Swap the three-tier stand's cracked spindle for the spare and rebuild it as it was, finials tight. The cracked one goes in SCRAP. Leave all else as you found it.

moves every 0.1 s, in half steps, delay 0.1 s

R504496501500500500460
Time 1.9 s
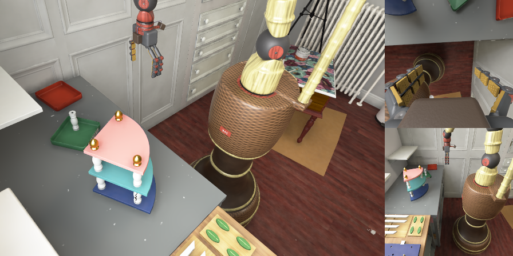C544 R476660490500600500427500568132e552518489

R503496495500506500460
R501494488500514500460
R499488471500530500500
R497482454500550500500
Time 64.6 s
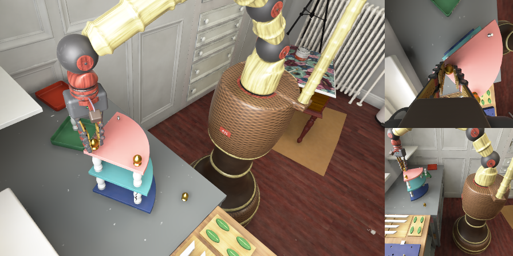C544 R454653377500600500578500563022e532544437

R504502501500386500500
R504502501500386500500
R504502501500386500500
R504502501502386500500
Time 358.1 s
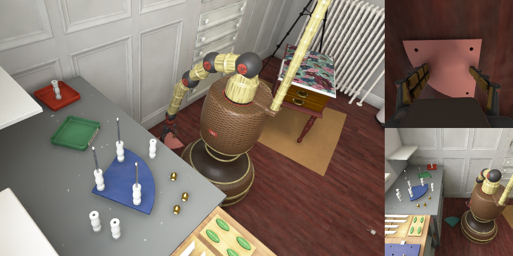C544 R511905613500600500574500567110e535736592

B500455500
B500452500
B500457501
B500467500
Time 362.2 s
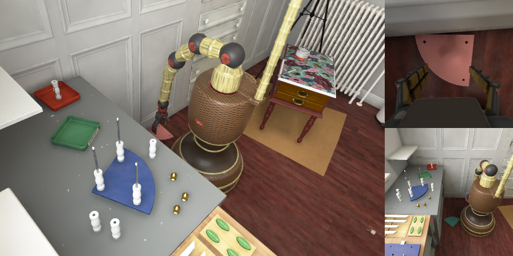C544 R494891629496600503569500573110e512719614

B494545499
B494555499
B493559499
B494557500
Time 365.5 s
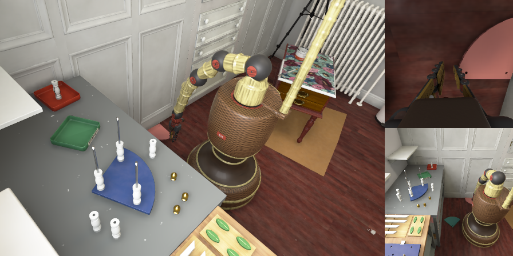C544 R521899614496600503426495567026e547730590

hold
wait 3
R500504500e498510501
R500512500500502500500
R500520498
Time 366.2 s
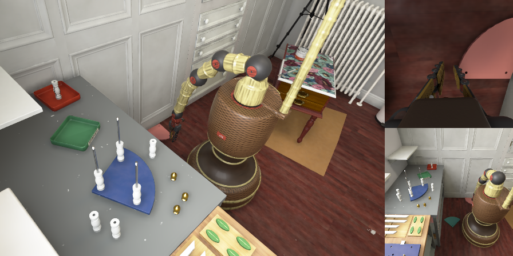C544 R521899614496600503426495567026e547730590

R500518500
R498514501
R494506507
R490500508
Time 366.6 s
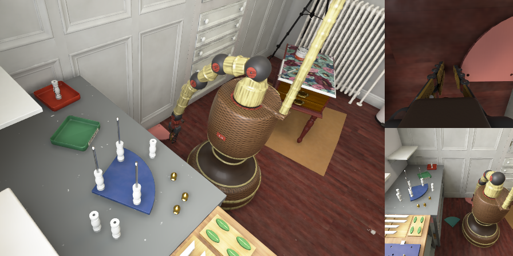C544 R521904614497600503427496568026e548735589

R489498510
R490498508
R489496510
R489496510
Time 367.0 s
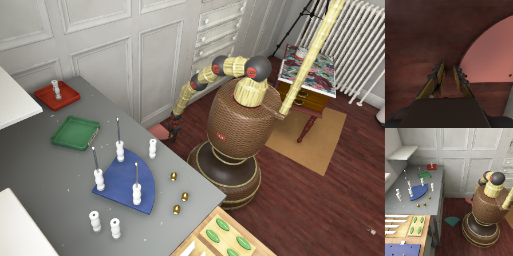C544 R519904616497600503427496568026e549737588

R491496510
R492496506
R495496505
R495496503
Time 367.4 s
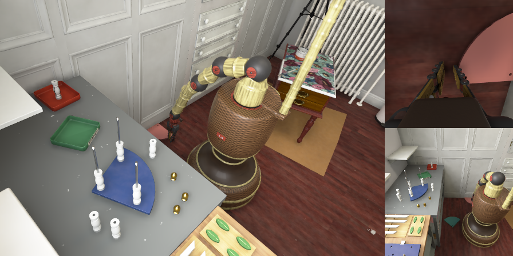C544 R518904617497600503427496568026e549738588

hold
hold
hold
hold
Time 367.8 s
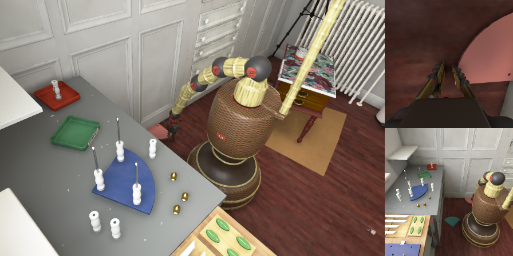C544 R517904618497600503427495568025e549738588

R497496503
R497496505
R497496505
hold
hold
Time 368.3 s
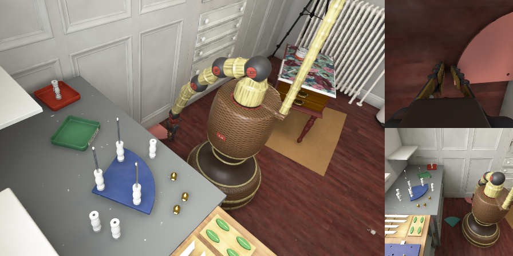C544 R516904619497600503427495568025e549739588

hold
hold
R500494498501500502500
R500490498
R500488500503500503500
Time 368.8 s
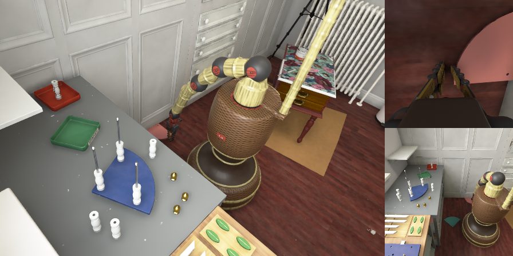C544 R516904618496600503427495568025e549738588

R500486502
R502488499501500502500
R500490498501500502500
R500492500
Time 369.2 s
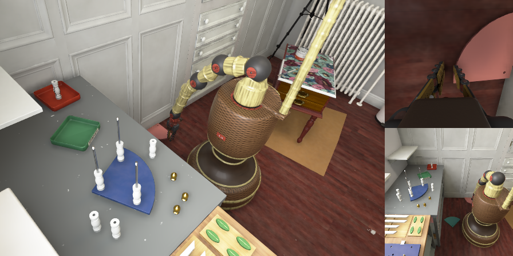C544 R516902619494600505427492568026e548735589

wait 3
R500496500
hold
hold
R503492497502500500474e487492509
R505490495501500502500
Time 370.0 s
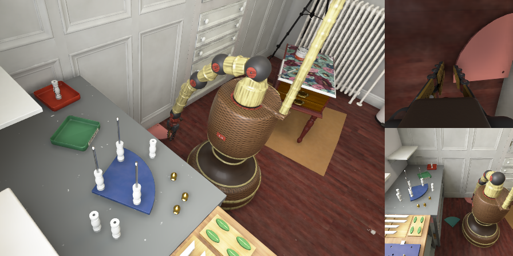C544 R516901618494600505427492568026e548734590

R503492497503500503500
R502496499503500505500
hold
hold
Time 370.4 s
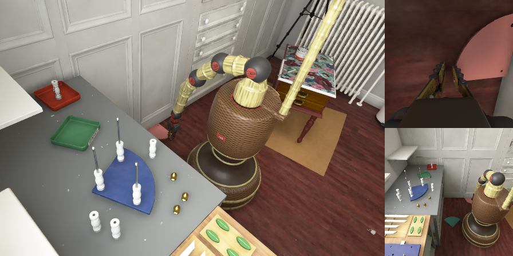C544 R517901618492599507427489567016e546732591

hold
hold
hold
hold
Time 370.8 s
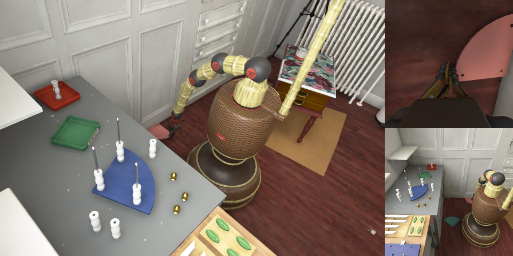C544 R517901618491599508427488567000e546732591

hold
R500502500502500500500
R500508500
R500514500
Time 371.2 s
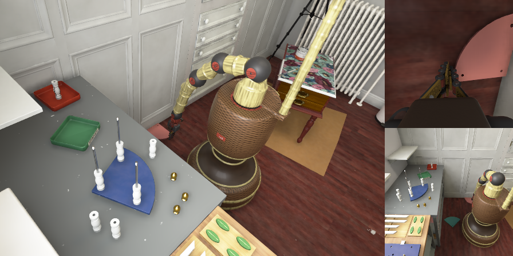C544 R517901618491599508427488567000e546732591

R497512505
R494508507
R492502506
R492498508
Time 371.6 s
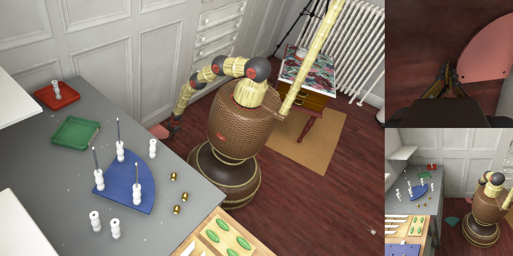C544 R517904618491599508427488567000e548736589

R492496508
hold
hold
hold
